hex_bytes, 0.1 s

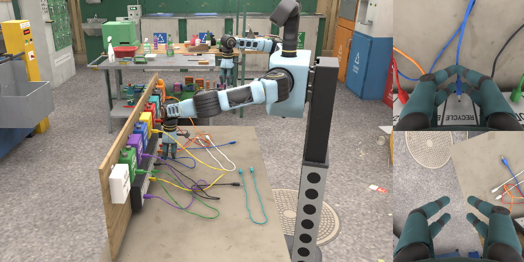R 160 541 1911, -2 100 1, -32 0 -95, 30, tips 18 -23 131, 19 24 131, -19 23 131, -19 -24 131. L -131 750 1425, -4 100 0, -7 0 -100, 0, tips 19 1 130, 19 -8 131, -19 -10 130, -19 12 130. Base. Camera 1657, -1 40 92, 100 1 0

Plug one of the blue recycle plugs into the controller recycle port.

800800800800800800BA98008008008008008008008008008008008007D8801801800800800FFF800800800800800800800800800800800800800800800
